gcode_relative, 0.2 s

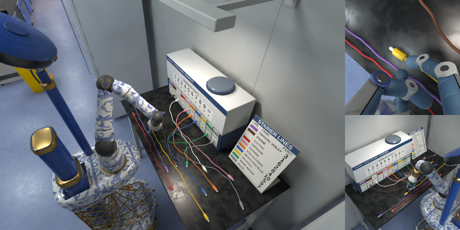R 382 118 897, 4 50 -87, -5 -86 -50, 21, tips 0 28 102, 12 7 146, -12 7 146. Base. Camera 114 -739 1892, 31 64 -70, 88 -47 -3

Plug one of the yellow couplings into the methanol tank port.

G91 G1 X-5.3 Y-1.5 Z-14.3 A0.2 B-0.4 C3.2 S21.5
